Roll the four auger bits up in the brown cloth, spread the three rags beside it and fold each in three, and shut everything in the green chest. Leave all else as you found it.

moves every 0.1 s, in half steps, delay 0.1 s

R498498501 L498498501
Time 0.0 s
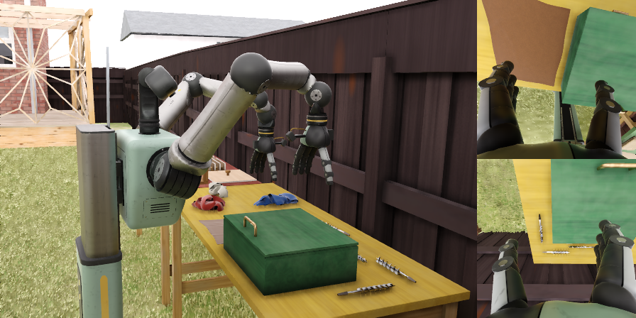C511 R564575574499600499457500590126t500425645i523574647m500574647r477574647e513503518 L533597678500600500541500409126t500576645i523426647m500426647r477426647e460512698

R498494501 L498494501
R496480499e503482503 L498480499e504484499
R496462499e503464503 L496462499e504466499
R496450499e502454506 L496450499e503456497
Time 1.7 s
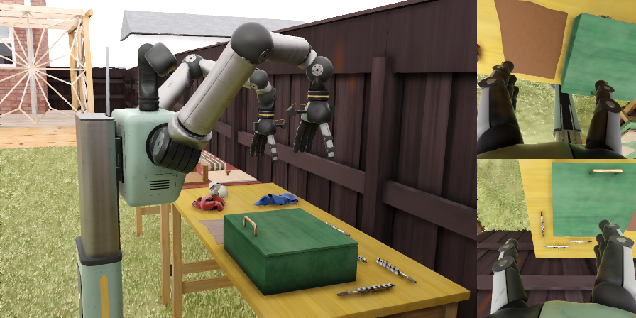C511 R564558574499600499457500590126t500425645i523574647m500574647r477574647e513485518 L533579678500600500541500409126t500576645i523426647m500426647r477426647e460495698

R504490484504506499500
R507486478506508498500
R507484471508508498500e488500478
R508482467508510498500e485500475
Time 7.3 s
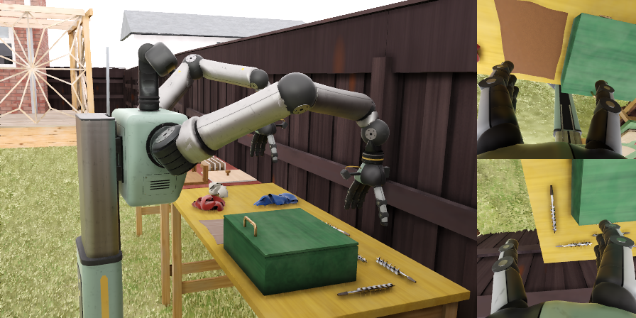C511 R603600564499600501465498594126t500425645i523574647m500574647r477574647e540513524 L533580678500600500541500409126t500576645i523426647m500426647r477426647e460495699

hold
R498498499
hold
hold
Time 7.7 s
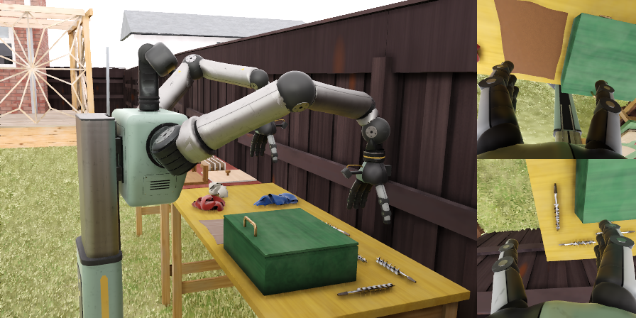C511 R603600563500600500466500594126t500425645i523574647m500574647r477574647e540513524 L533579678500600500541500409126t500576645i523426647m500426647r477426647e460495699

hold
R496496501
R494496502
R494496502
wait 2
R498508501t500501500i500499500m500499500r500499500
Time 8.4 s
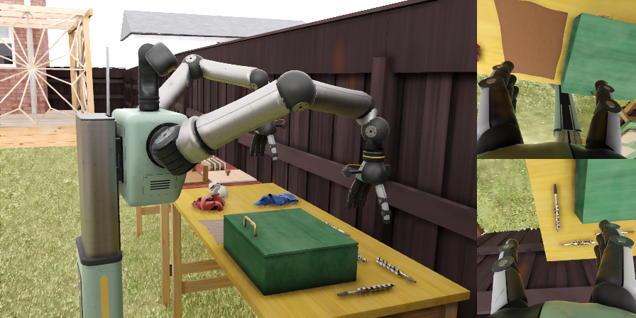C511 R603599563500600500466500594126t500425645i523574647m500574647r477574647e540512524 L533579678500600500541500409126t500576645i523426647m500426647r477426647e460495699

R501520502t500505500i500495500m500495500r500495500
R501524502t500508500i500492500m500492500r500492500
R501522502499500498500t500510500i500490500m500490500r500490500
R501524502t500510500i500490500m500490500r500490500
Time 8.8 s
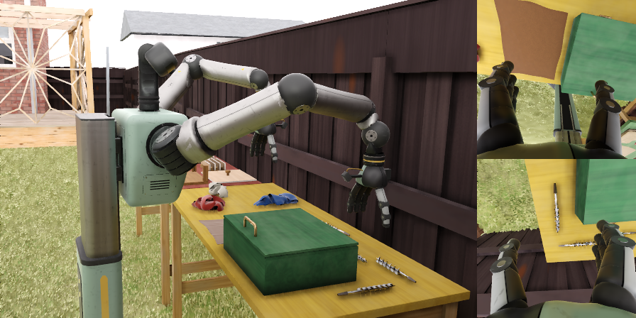C511 R604604563500600500466500594118t500431645i523567647m500567647r477567647e541515524 L533579678500600500541500409126t500576645i523426647m500426647r477426647e460495699

R501524502t500508500i500490500m500490500r500490500
R503524503t500507499i500489499m500489499r500489499e513522509
R502524501t500506499i500489499m500489499r500489499e515526509
R502522501500502500500t500506500i500489500m500489500r500489500e513524509
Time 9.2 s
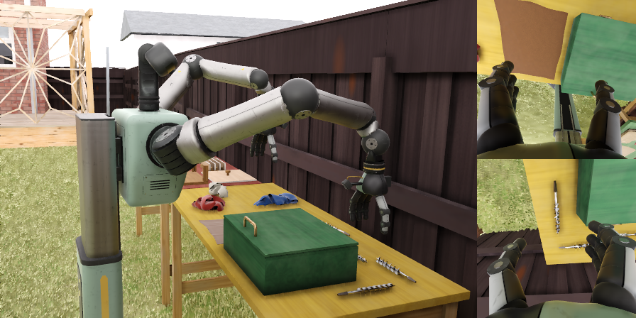C511 R605609564500600500466500594096t500440645i523554647m500554647r477554647e543519524 L533579678500600500541500409126t500576645i523426647m500426647r477426647e460495699

R501522502t500507499i500489500m500489500r500489500
R501524502t500508499i500489500m500489500r500489500
R501524502t500509500i500489500m500489500r500489500
R501522504t500510500i500489500m500489500r500489500
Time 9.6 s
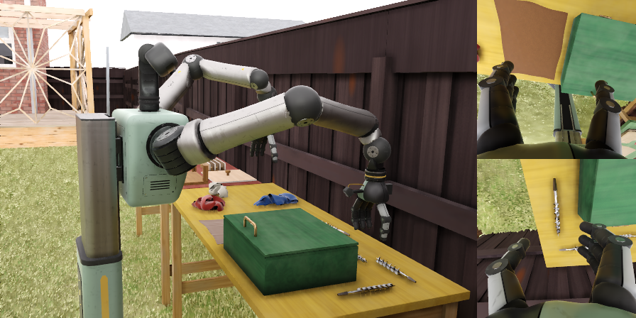C511 R606615564500600500467500594076t500448645i523541646m500541646r477541646e545522524 L533579678500600500541500409126t500576645i523426647m500426647r477426647e460495699

R503522503t500510500i500495500m500495500r500495500
R503522503t500510500i500495500m500495500r500495500e510524508
R501524502t500510500i500498500m500498500r500498500e512528507
R500530500t500501500i500499500m500499500r500499500
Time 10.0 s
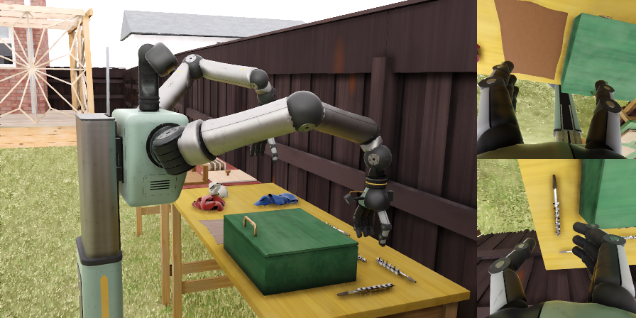C511 R607620565500600500467500594058t500458645i523533646m500533646r477533646e546527525 L533579678500600500541500409126t500576645i523426647m500426647r477426647e460495699

R498532501499500498500t500506499i500495499m500495499r500495499
R498536501t500501500i500499500m500499500r500499500e510530506
R496536501t500505500e512536505
R498536501t500505500i500499500m500499500r500499500e510532508
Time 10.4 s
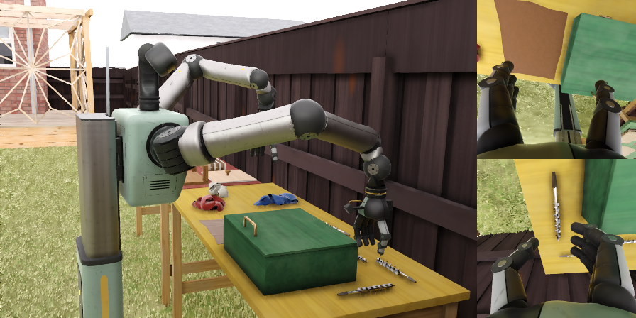C511 R607628565501600500467500594051t500462645i523531646m500531646r477531646e548532525 L533579678500600500541500409126t500576645i523426647m500426647r477426647e460495699

R498534501t500513498i500494499m500494499r500494499e509526510
R498534501t500502500i500501500m500501500r500501500
R496536501
R498536501
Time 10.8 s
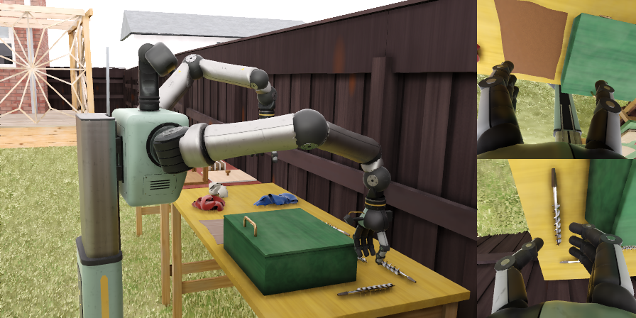C511 R607636565500600500467500594042t500469644i523529646m500529646r477529646e549537525 L533579678500600500541500409126t500576645i523426647m500426647r477426647e460495699

R498534501e509538510
R499534502500500500500
R498534499
R496534501
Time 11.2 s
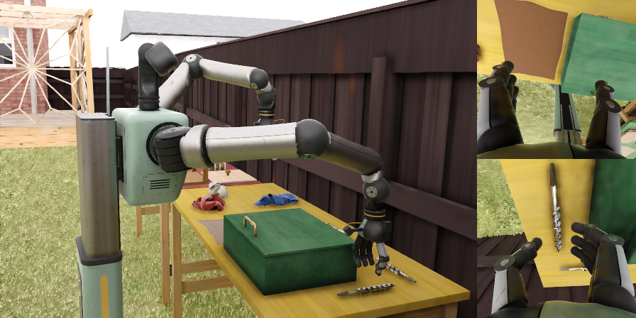C511 R608645565500600500467500594047t500467645i523532646m500532646r477532646e550544526 L533579678500600500541500409126t500576645i523426647m500426647r477426647e460495699

R496532501
R498518501
R498504501
hold
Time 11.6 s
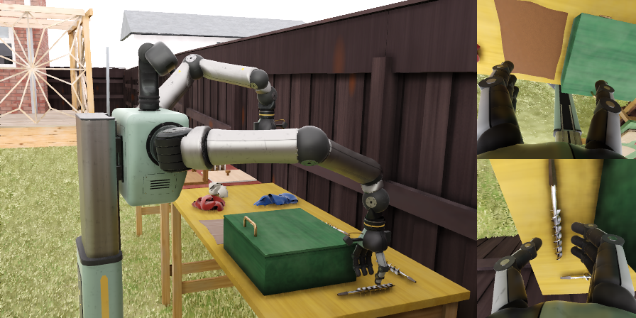C511 R608650565500600500467500594047t500467645i523532646m500532646r477532646e551546527 L533579678500600500541500409126t500576645i523426647m500426647r477426647e460495699

hold
hold
R496502501
R496508501
R498510501
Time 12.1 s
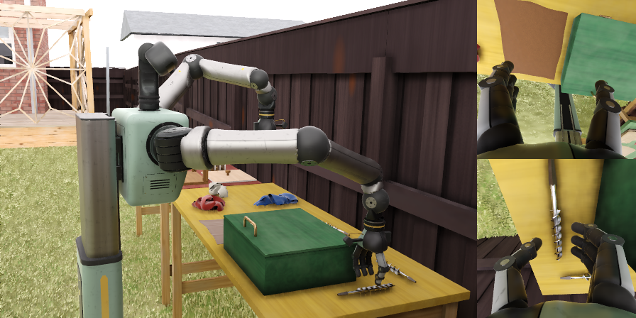C511 R607651565500600500467500594047t500467645i523532646m500532646r477532646e551547527 L533579678500600500541500409126t500576645i523426647m500426647r477426647e460495699

R498508501
R496508501
R496508501
R496510501500502500500
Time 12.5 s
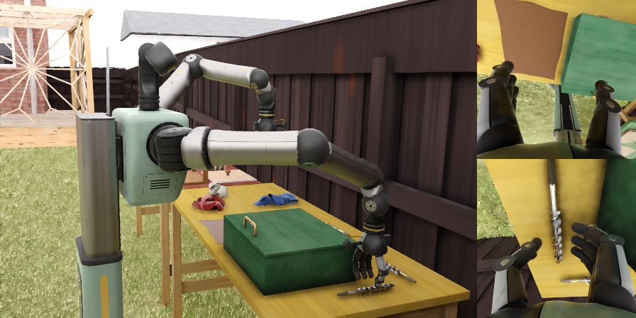C511 R607653565500600500467500594047t500467645i523532646m500532646r477532646e551548527 L533579678500600500541500409126t500576645i523426647m500426647r477426647e460495699

R496510501
R496508501
R498508501
R498508501
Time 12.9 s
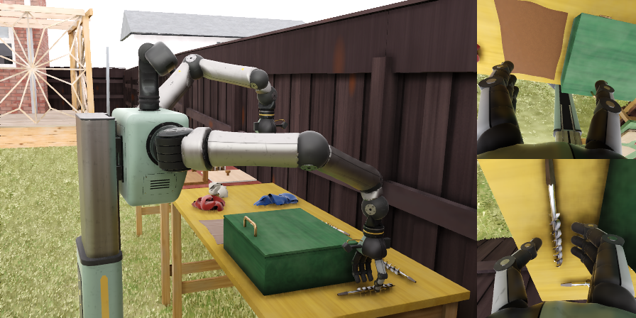C511 R607656565500600500468500595047t500467645i523532646m500532646r477532646e551550528 L533579678500600500541500409126t500576645i523426647m500426647r477426647e460495699

R496508501
hold
R496502501
R496502501
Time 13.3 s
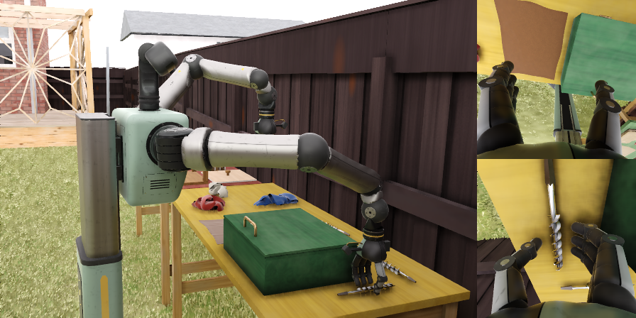C511 R607658565500600500468500595047t500467645i523532646m500532646r477532646e551551528 L533579678500600500541500409126t500576645i523426647m500426647r477426647e460495699

R498502501
R498502501e502516506
R496502501
R498502499
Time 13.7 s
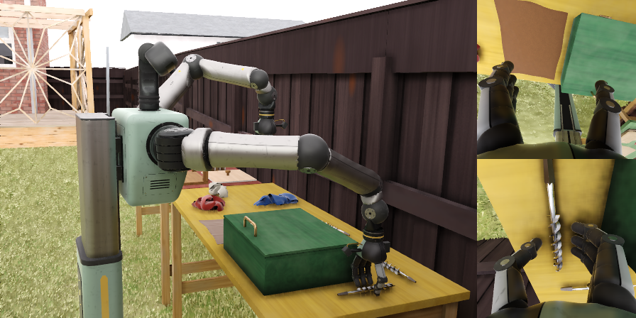C511 R607659565500600500468500595047t500467645i523532646m500532646r477532646e551553528 L533580678500600500541500409126t500576645i523426647m500426647r477426647e460495699

R498502501
hold
R496502501
R498502501
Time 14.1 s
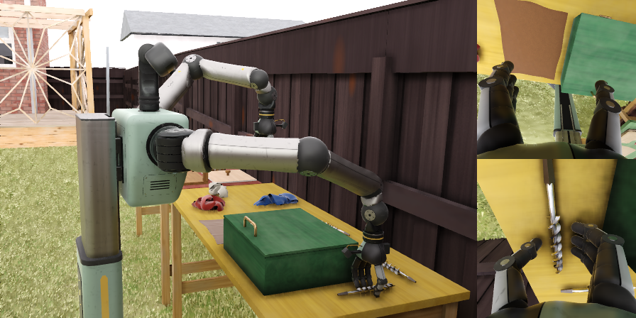C511 R607660565500600500468500595047t500467645i523532646m500532646r477532646e551553528 L533579678500600500541500409126t500576645i523426647m500426647r477426647e460495699

R498498501
hold
hold
hold
hold
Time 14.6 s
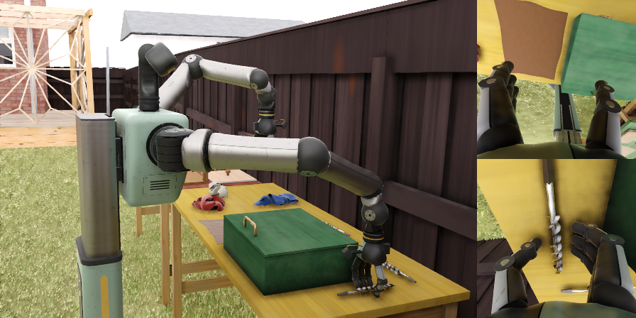C511 R607660565500600500468500595047t500467645i523532646m500532646r477532646e551553529 L533579678500600500541500409126t500576645i523426647m500426647r477426647e460495699

hold
Rt500501500
R496496499t500504500i500496500m500496500r500496500
Rt500505500
Ri500496500m500496500r500496500
Rt500505500i500496500m500496500r500496500
Rt500505500i500496500m500496500r500496500
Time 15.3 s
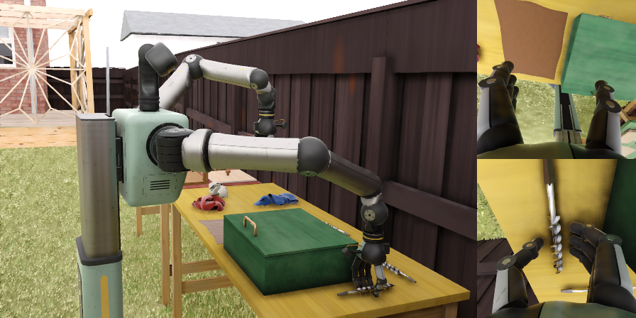C511 R607660565500600500468500595039t500471645i523528646m500528646r477528646e551553528 L533579678500600500541500409126t500576645i523426647m500426647r477426647e460495699

Ri500496500m500496500r500496500
Rt500505500i500496500m500496500r500496500
Rt500504500i500496500m500496500r500496500
Rt500504500i500496500m500496500r500496500
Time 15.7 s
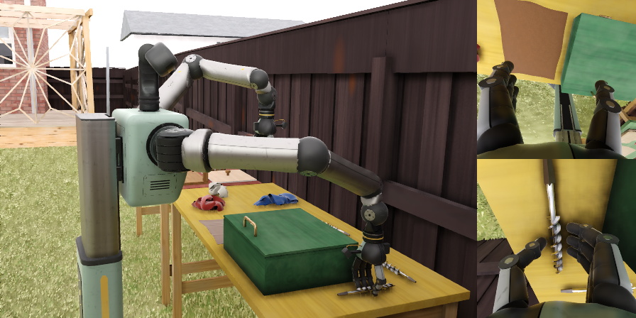C511 R607660565500600500468500595030t500476645i523523646m500523646r477523646e551553528 L533579678500600500541500409126t500576645i523426647m500426647r477426647e460495699

Rt500504500i500496500m500496500r500496500
Rt500504500i500496500m500496500r500496500
Rt500504500i500496500m500496500r500496500
Rt500504500i500496500m500496500r500496500
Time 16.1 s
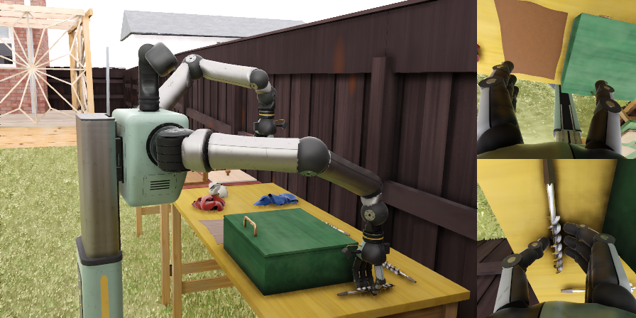C511 R607660565500600500468500595021t500480645i523519646m500519646r477519646e551553528 L533579678500600500541500409126t500576645i523426647m500426647r477426647e460495699

Rt500499500i500496500m500496500r500496500
Rt500499500i500496500m500496500r500496500
Ri500501500m500501500r500496500
Rm500501500r500495500
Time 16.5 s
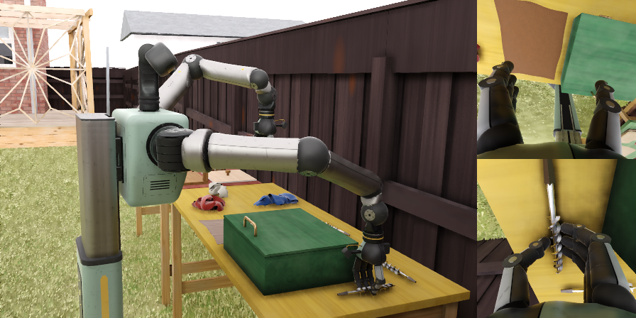C511 R607660565500600500468500595017t500480645i523515646m500515646r477515647e551553528 L533579678500600500541500409126t500576645i523426647m500426647r477426647e460495699

Rt500504499i500499500m500498500r500499500
Rt500511496i500494498m500494498r500496498
Rt500517493i500491497m500491497r500494497
Rt500516493i500492497m500492497r500492496
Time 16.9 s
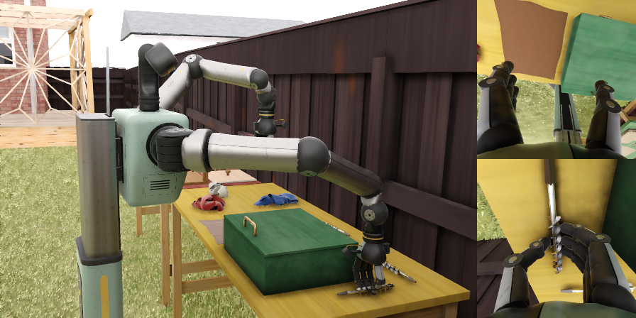C511 R607660565500600500468500595014t500482644i523515646m500514646r477514646e551553528 L533579678500600500541500409126t500576645i523426647m500426647r477426647e460495699

Rt500515494i500492497m500492497
hold
Rr500492497
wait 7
R498486501 L490502511500494500500
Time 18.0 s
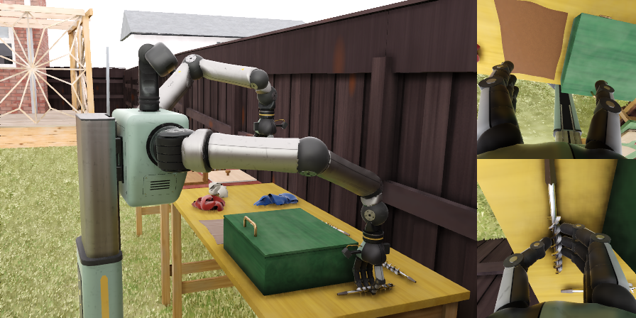C511 R607660565500600500468500595013t500483644i523515646m500514646r477514646e551553528 L533579678500600500541500409126t500576645i523426647m500426647r477426647e460495699

R498476501 L487504520500486500500
R496468501 L484504527500482500500
R494462502 L482504527500484500500
R496452501 L484506525500484500500
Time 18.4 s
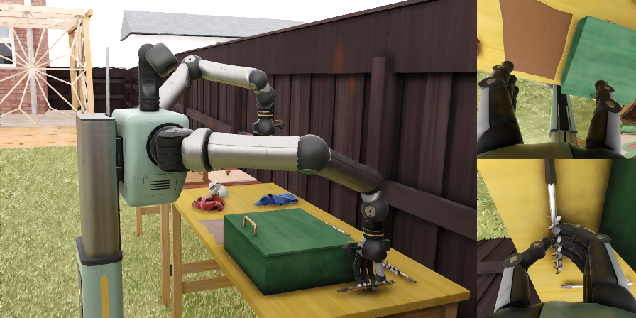C511 R607655565500600500468500595013t500483644i523515646m500514646r477514646e551550527 L532580683500600500550500414126t500576645i523426647m500426647r477426647e457496702

R496444499 L484506525500484500500
R496436499 L484504525500484500500
R495432497 L484504525500484500500
R494428500 L484504525500484500500
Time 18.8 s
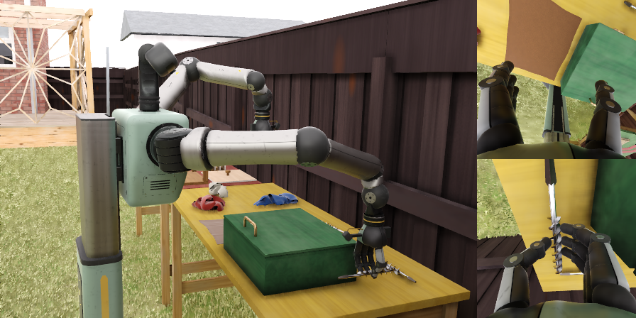C511 R607643565500600500468500595013t500483644i523515646m500514646r477514646e550544524 L529582688500600500560500420126t500576645i523426647m500426647r477426647e455498706

R494430500 L484506525500484500500
R496430499 L486506524500482500500
R494432500e496464509 L486506524500484500500
R491434504e493452512 L486504524500484500500
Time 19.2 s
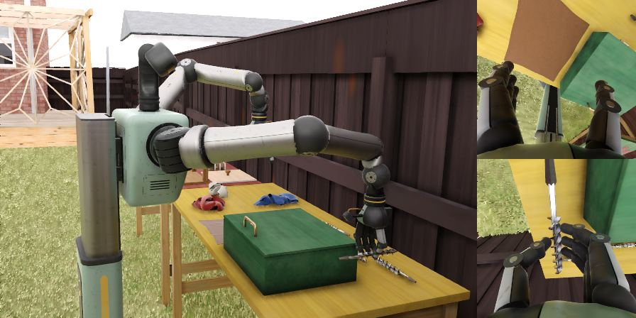C511 R607628565501600500468500595013t500483644i523515646m500514646r477514646e548536522 L526583693500600500570500429126t500576645i523426647m500426647r477426647e452500709

R487436507500498500500e493454512 L484504525500484500500
R479444514500490500500e492462508 L484504525502484499500
R473452522500480500500e492464510 L484504525502484499500
R466458528500476500500e491462513 L486504524500484500500
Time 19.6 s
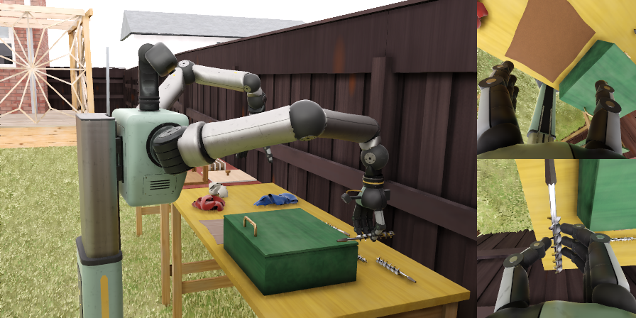C511 R604616567500600500463500593013t500483644i523515646m500514646r477514646e546527522 L524584699500600500578500438126t500576645i523426647m500426647r477426647e449501712

R462462530500476500500 L486506524500484500500
R459468533499476502500 L484506525500484500500
R457472540501474502500 L485504522500484500500
R452478548500472500500e496480518 L485504522500484500500
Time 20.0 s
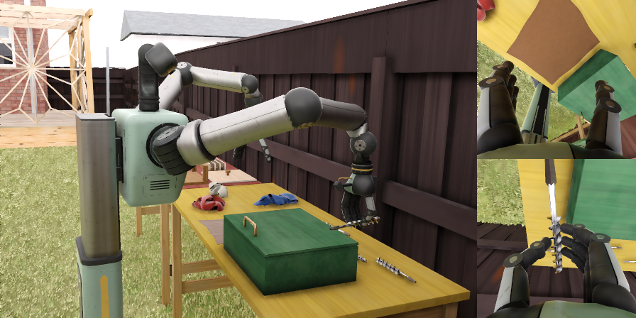C511 R596609574500600500446500584013t500483644i523515646m500514646r477514646e544521523 L521586704500600500585500448126t500576645i523426647m500426647r477426647e446503715

R449486551500470500500e494472524 L486504524500484500500
R446492555500470500500e495474530 L486504524500484500500
R443498560500470500500e498482532 L486506524500484500500
R444498562500470500500 L485506522500482500500
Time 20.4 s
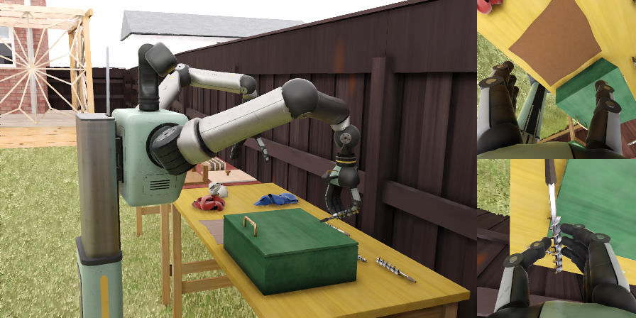C511 R585606586500600500429500570013t500483644i523515646m500514646r477514646e543516528 L518587710500600500591500459126t500576645i523426647m500426647r477426647e444504717

R445498560500468500500 L485504522502484499500
R443498560500468500500 L485504522502484499500
R441498561501470502500 L485504522500484500500
R441498561501470502500 L485504522500484500500
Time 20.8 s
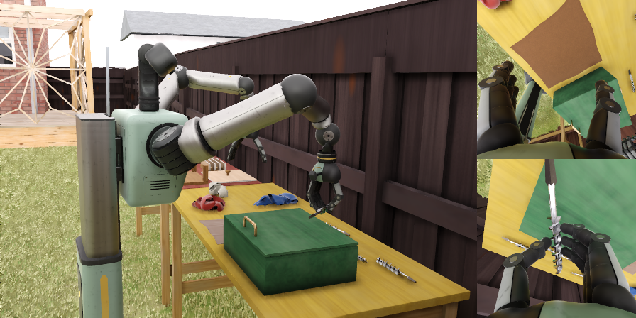C511 R573606599500600500414501552013t500483644i523515646m500514646r477514646e543514535 L516588715500600500596500470126t500576645i523426647m500426647r477426647e441506720

R445498560500470500500 L486504524500484500500
R444498562502468499500e497488550 L486504524500482500500
R445498560502468499500e495488551 L485504522500484500500
R445498558500470500500e493492553 L485504522500484500500
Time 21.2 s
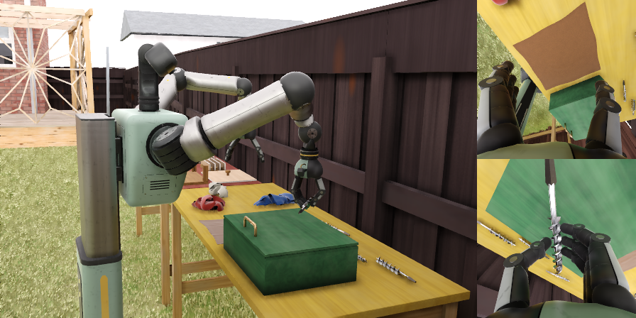C511 R562606613500600500405500530013t500483644i523515646m500514646r477514646e542511545 L513590720500600500598500483126t500576645i523426647m500426647r477426647e439508722

R448498555500472500500e493496551 L487504520502484499500
R467498533501482502500t500513495i500491497m500491497r500491497e496498534 L492502510
R488498509 L496498501500498500500
hold
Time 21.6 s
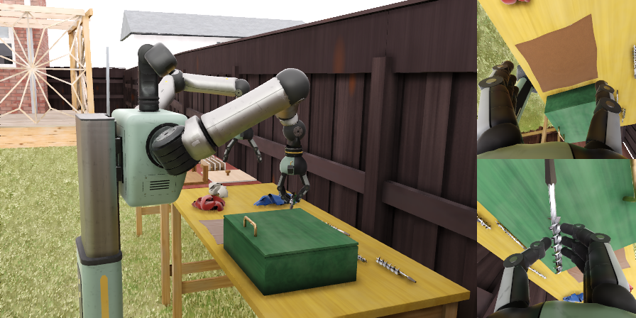C511 R553606623500600499401500514013t500483644i523514646m500514646r477514646e541510552 L511591725500600500600500491126t500576645i523426647m500426647r477426647e437509723

R500498494502500499500 L500498494
hold
R498496499
hold
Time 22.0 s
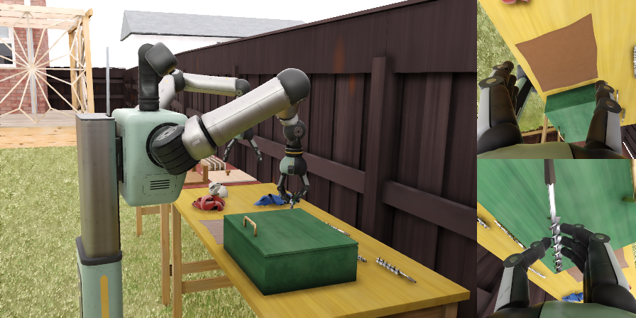C511 R553607622500600500401500514013t500482644i523514646m500514646r477513646e541511552 L511591724500600500600500491126t500576645i523426647m500426647r477426647e437509723

hold
R501498496 L497496497
hold
L498496494
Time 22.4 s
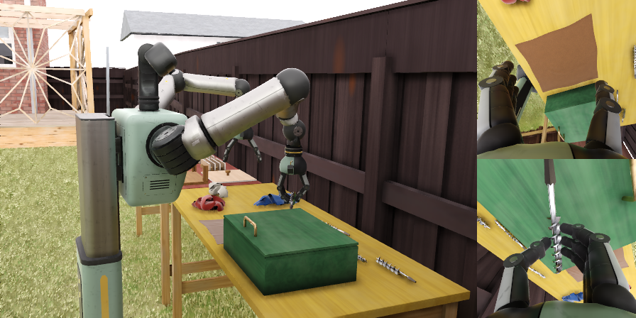C511 R553606622500600500401500514013t500482644i523514646m500514646r477513646e541511552 L511590724500600500600500491126t500576645i523426647m500426647r477426647e437509723

hold
hold
hold
B501500504
B503499514
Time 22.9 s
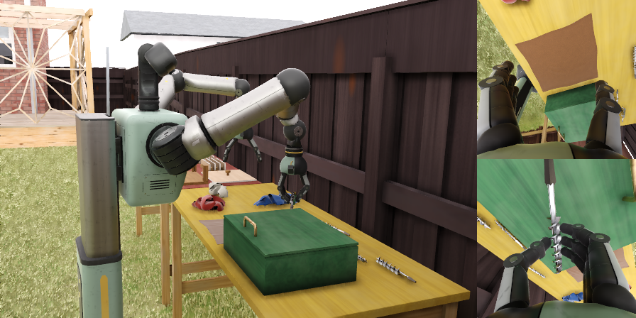C511 R553606622500600500401500514013t500482644i523514646m500514646r477513646e541511552 L511590724500600500600500491126t500576645i523426647m500426647r477426647e437509723

L498498499 B505498529
B508498543
B510498555
B512498565
